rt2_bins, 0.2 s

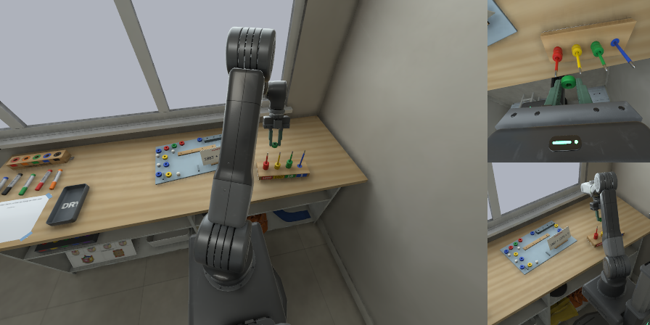R 484 -279 190, -42 7 -91, -16 -99 0, 28. Base. Head -11 49. Camera -91 -17 764, 64 -13 -75, -20 -98 0

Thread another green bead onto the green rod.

0 118 93 131 128 128 133 255 128 128 128 128 128
